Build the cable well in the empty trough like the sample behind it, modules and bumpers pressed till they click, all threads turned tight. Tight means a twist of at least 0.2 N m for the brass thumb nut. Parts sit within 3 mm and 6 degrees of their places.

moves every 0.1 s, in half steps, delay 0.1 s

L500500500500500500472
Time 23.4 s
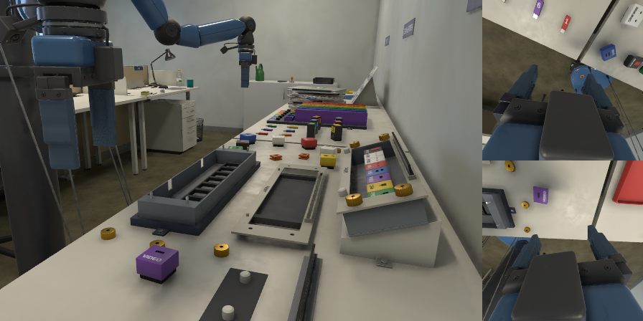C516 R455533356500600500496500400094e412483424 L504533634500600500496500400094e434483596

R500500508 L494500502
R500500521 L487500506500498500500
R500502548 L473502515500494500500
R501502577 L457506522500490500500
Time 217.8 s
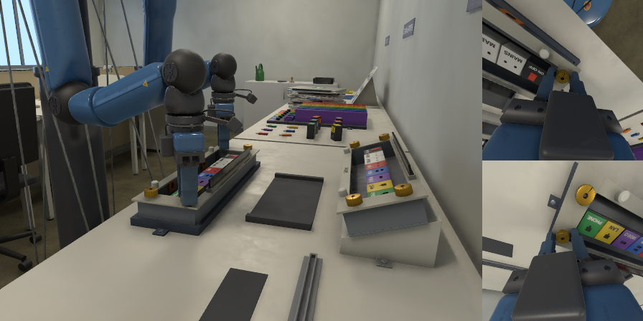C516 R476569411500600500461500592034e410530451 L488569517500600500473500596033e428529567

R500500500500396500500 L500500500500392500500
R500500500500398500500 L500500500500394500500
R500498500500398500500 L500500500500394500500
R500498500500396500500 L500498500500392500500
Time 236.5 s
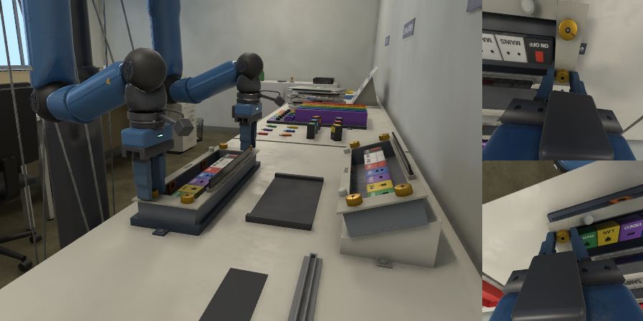C516 R458569416500600500539500592033e395530460 L506569511500600500538500593034e442530555

hold
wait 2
R498500501500452500500 L499498498500452500500
R498500501500404500500 L499498498500404500500
R500500500500388500500 L500500500500388500500
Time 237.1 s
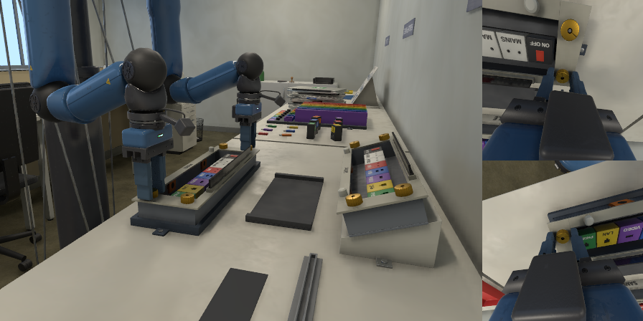C516 R458569416500600500525500597033e395530461 L506569511500600500524500597034e442530555

R500500500500388500500 L500500500500388500500
R500498500500386500500 L498500501500388500500
R500498500500386500500 L498500501500386500500
R500500500500388500500 L500500500500386500500
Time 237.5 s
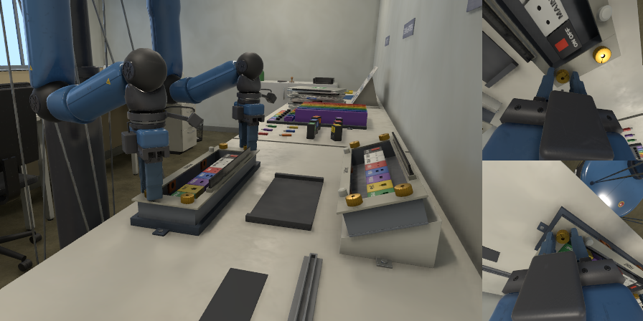C516 R458569416500600500442500582033e395530461 L506569511500600500442500581034e442530555

R500500500502388499500 L500500500500386500500
R498500501502386499500 L500500500500388500500
R500500500500386500500 L500500500501388502500
R500500500500388500500 L500498500501386502500
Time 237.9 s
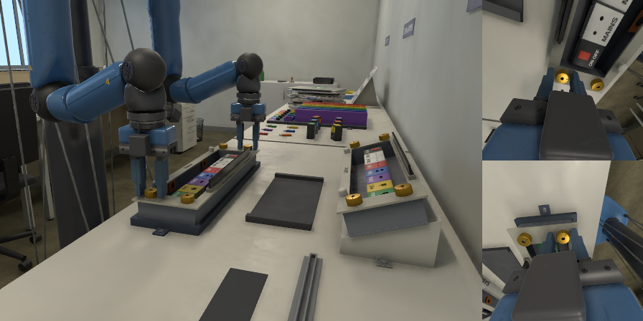C516 R458569416500600501400500508033e395530461 L506569511500600500400500508034e442530555

R500498500500388500500 L500498500500386500500
R499498498500386500500 L500500500500388500500
R500500500500386500500 L500500500500388500500
R500500500500388500500 L500498500500386500500
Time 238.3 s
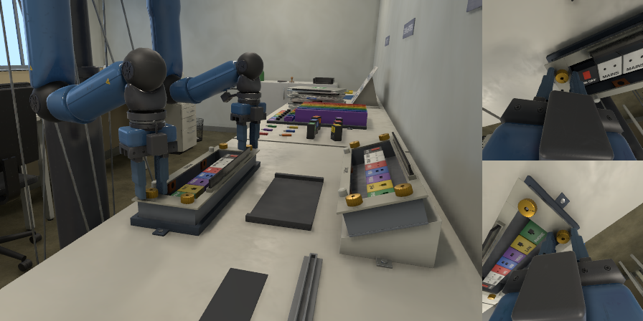C516 R458569416500600500429500429033e395530461 L506569511500600500430500429034e442530555

R500500500500388500500 L500498500500386500500
R500500500500386500500 L500500500500388500500
R500500500500386500500 L500500500500388500500
R500500500499388498500 L500500500500386500500
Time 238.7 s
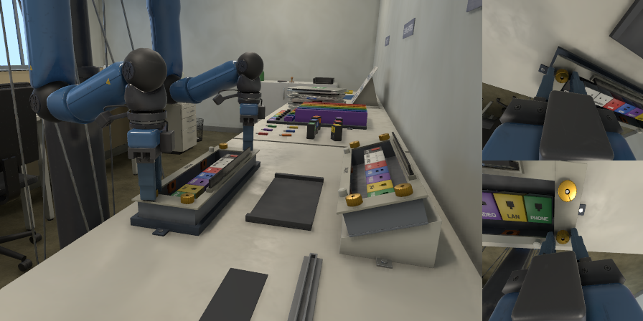C516 R458569416500600500509500400033e395530460 L506569511500600500509500400034e442530555

R498500501500388500500 L500500500500386500500
R498498501500386500500 L498500501500388500500
R500498500500386500500 L498500501500388500500
R500500500500388500500 L500500500500386500500
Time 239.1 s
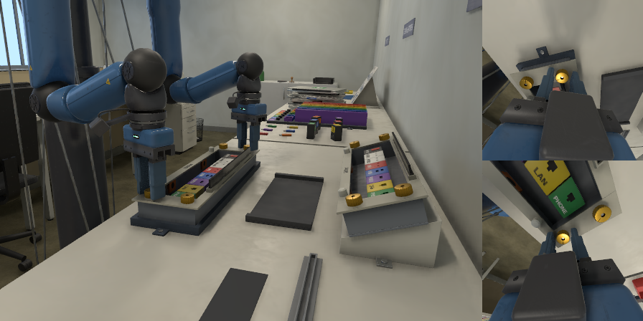C516 R458569416500600500582500442033e395530461 L506569511500600500582500443034e442530555

R500500500500388500500 L500500500500386500500
R500500500500386500500 L500498500500388500500
R500500500500390500486 L500498500500392500486
R500500500500414500500 L500500500500412500500
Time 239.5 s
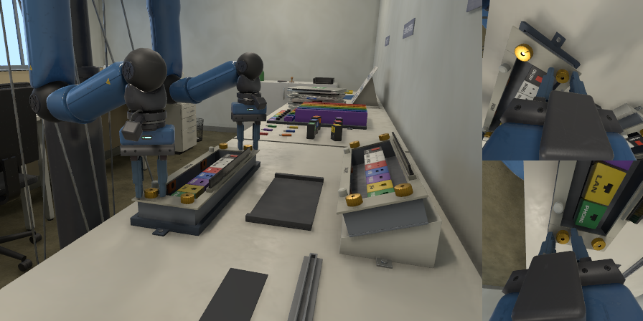C516 R458569416500600500597500525033e395530461 L506569512500600500597500526034e442530555

R500498500500440500500 L500500500500440500500
R500498500500468500500 L500500500501468502500
hold
hold
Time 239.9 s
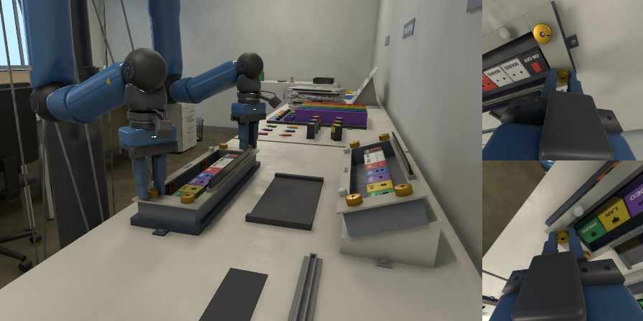C516 R458569416500600500574500567025e395530461 L506569512500600500574500567024e442530555

hold
hold
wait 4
R500500500502548499500 L500502500499548498500
R500500500502596499500 L500502500499598498500
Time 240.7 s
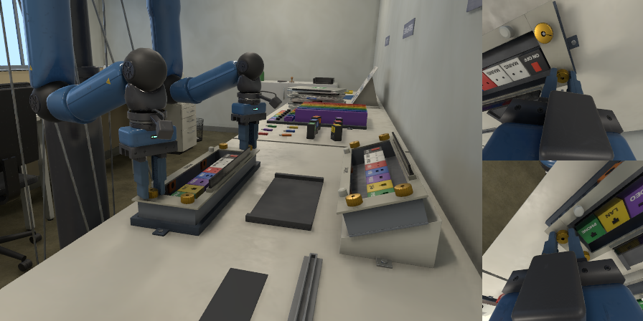C516 R458569416500600500574500568024e395530461 L506569512500600500573500569024e443530555

R500500500500612500500 L500502500500612500500
R500500500500612500500 L500502500500612500500
R500500500500612500500 L500502500500614500500
R500500500500614500500 L500502500500614500500
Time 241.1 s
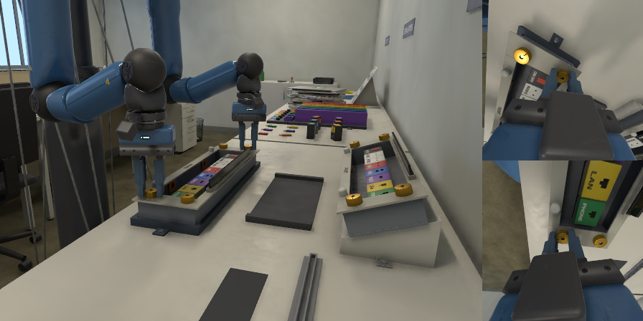C516 R458569416500600500600500505024e395530461 L506569511500600500600500507024e442530555

R500500500500614500500 L500502500500614500500
R500500500500612500500 L500502500500614500500
R500500500500612500500 L500502500500614500500
R500500500500614500500 L500502500500614500500
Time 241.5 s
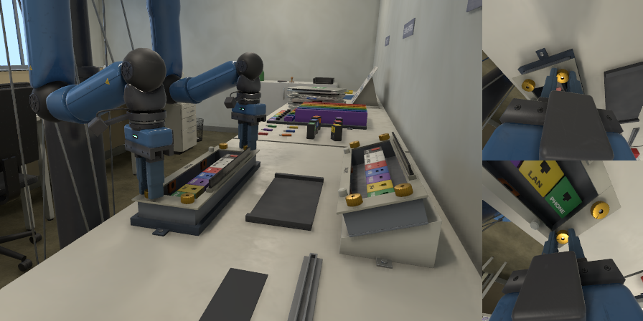C516 R458569416500600500561500420024e395530461 L506569512500600500561500421024e442530555

R500500500500614500500 L500502500500612500500
R500500500501612502500 L500502500500614500500
R500500500501612502500 L500502500500614500500
R500500500500614500500 L500502500500614500500
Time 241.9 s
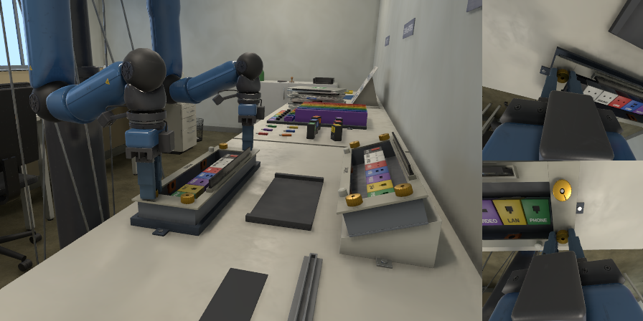C516 R458569416500600500478500402024e395530461 L506569512500600500479500402024e442530555

R500500500500614500500 L500502500500614500500
R500500500500612500500 L500502497500614500500
R500500500500612500500 L499502498500612500500
R500500500500614500500 L499502498500614500500
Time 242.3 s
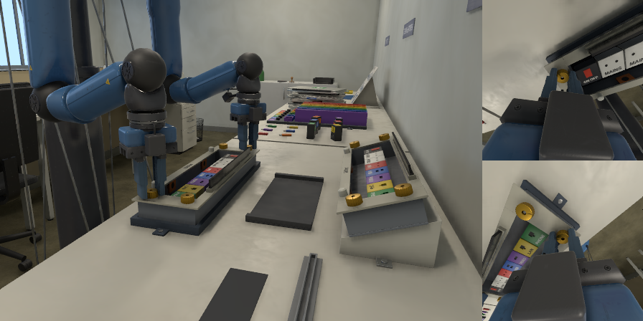C516 R458569416500600500411500454024e395530461 L506569512500600500412500453024e442530555

R500500500500614500500 L499502498500614500500
R500500500500612500500 L499502498500614500500
R500500500500612500500 L499502498500614500500
R500500500500614500500 L499502498501614502500
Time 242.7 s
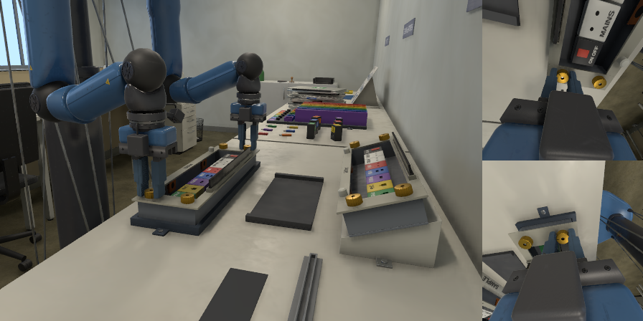C516 R458569416500600500404500528024e395530461 L506569512501600500404500527024e442530555

R500500500500614500500 L499502498501614502500
R500500500500614500500 L499502498498614501500
R500500500500612500500 L499502498498614501500
R500500500500608500510 L499502498500610500510
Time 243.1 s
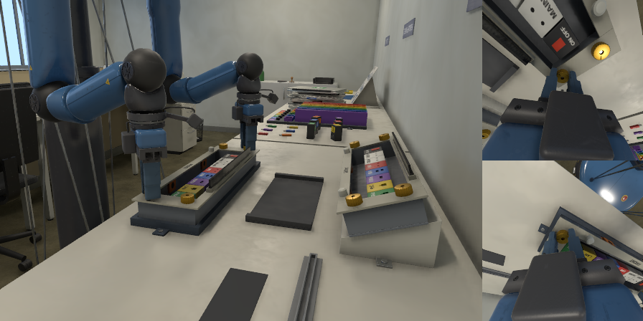C516 R458569416500600500460500592024e395530461 L506569512500600500459500591024e442530555

R500500500500588500509 L499500498500588500500
R500500500500560500500 L499500498500560500500
R500500500500532500500 L499500498500532500500
hold
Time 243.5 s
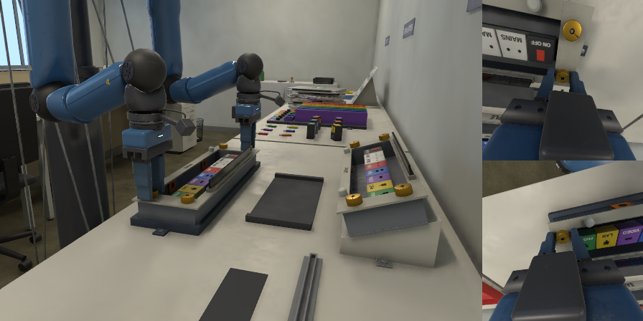C516 R458569416500600500535500594034e395530461 L506569511500600500534500594034e442530555

hold
hold
hold
hold
R500500500500450500500 L500500500500454500500
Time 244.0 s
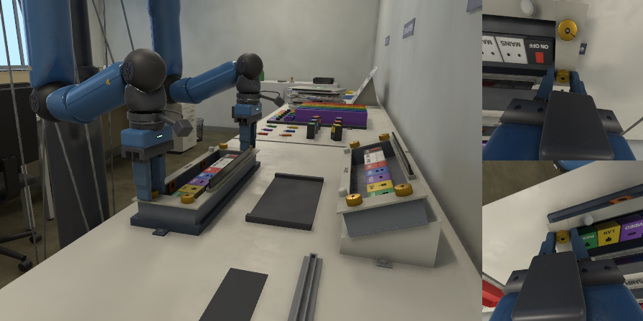C516 R458569416500600500539500592033e395530461 L506569511500600500538500592034e442530555

R500500500500402500500 L500500500500408500500
R500500500500388500500 L501500502500394500500
R500498500500386500500 L500500503500392500500
R500498500500386500500 L498500501500392500500
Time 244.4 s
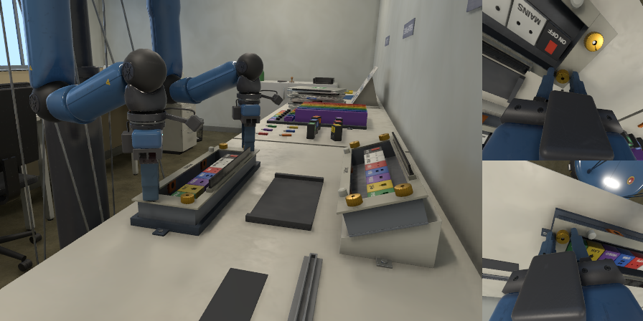C516 R458569416500600500471500596033e395530461 L506569512500600500474500597034e442530555

R500500500500386500500 L500500500500394500500
R500500500500386500500 L500500500500394500500
R500500500500386500500 L500500500500392500500
R500500500500386500500 L500500500500392500500
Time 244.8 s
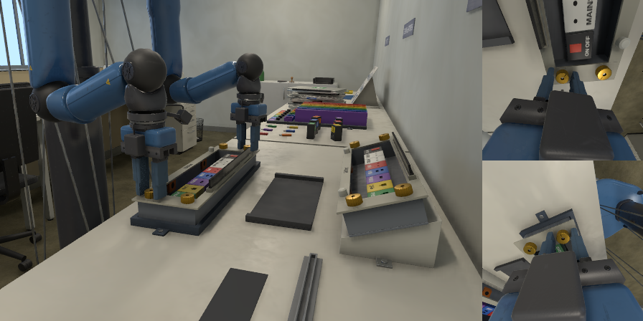C516 R458569416500600500408500539033e395530461 L506569512500600500411500546034e442530555

R500500500500386500500 L500500500500392500500
R500500500500386500500 L500500500500392500500
R500500500500384500500 L500500500500394500500
R500500500500384500500 L500498500500394500500
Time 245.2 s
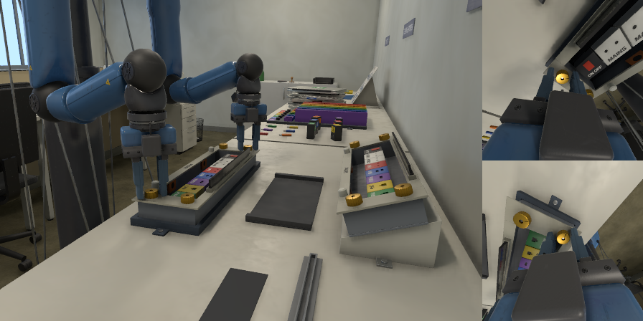C516 R458569416500600500412500453033e394530461 L506569512500600500406500466034e442530555

R500498500500386500500 L500498500500392500500
R500498500500386500500 L500500500500392500500
R500500500500386500500 L500500500500394500500
R500500500500386500500 L500500500500394500500
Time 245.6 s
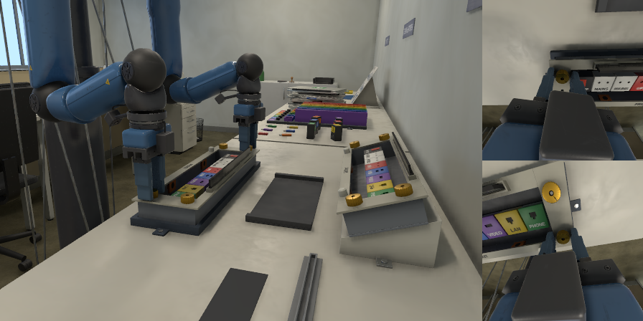C516 R458569416500600500480500402033e395530461 L506569512500600500461500408034e442530555

R500500500500390500483 L500500500500392500500
R498500501500412500500 L500500500500392500500
R498500501500440500500 L500498500500394500500
R500498500500470500500 L498498501500394500500
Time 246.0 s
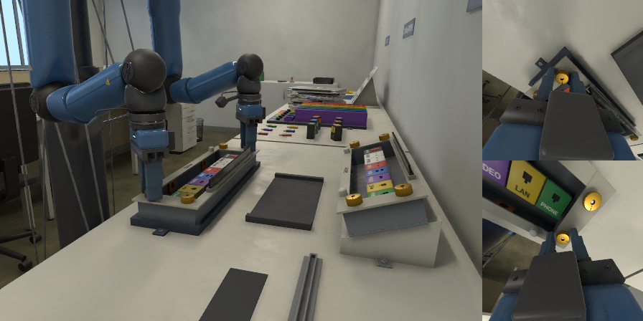C516 R458569416500600501551500414033e395530461 L506569512500600500542500409034e442530555

L500500500500392500500
L500500500500392500500
R500500500500500500500 L500500500500392500500
L500500500500394500500
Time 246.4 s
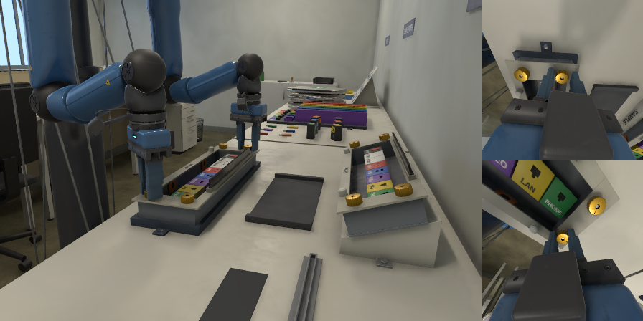C516 R458569416500600501558500418023e395530461 L506569512500600500595500469034e442530555

L500500500500396500482
L500500500500416500500
L500500500500442500500
L500498500500470500500
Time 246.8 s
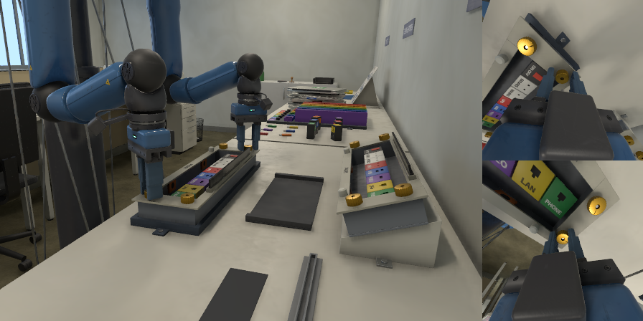C516 R458569416500600501558500418023e395530461 L506569512500600500593500537032e442530555

L500498500500490500500
hold
hold
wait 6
R500500500500548500500 L500498500502550499500
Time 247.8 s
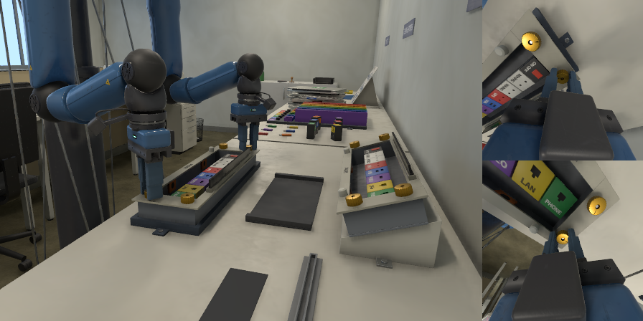C516 R458569416500600501558500418023e395530461 L506569512499600500589501545024e442530555

R500500500500594500500 L500498500499598498500
R500500500500608500500 L500498500500612500500
R500500500500610500500 L500498500500614500500
R500500500500612500500 L500498500500616500500
